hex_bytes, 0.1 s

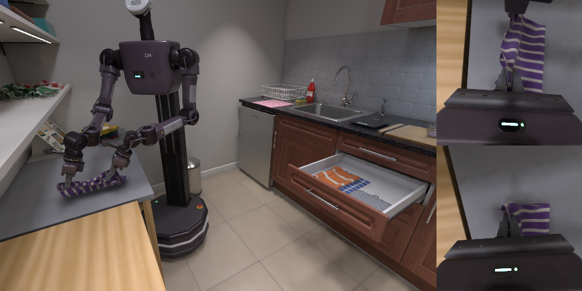R -662 501 771, -34 93 -15, -39 0 92, 3. L -514 500 835, -56 79 -24, -40 0 92, 11. Base. Camera 1356, -1 39 92, 100 2 0

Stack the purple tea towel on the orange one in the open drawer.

7F87FA809800800800FF67F97FC808800800800F34800800800
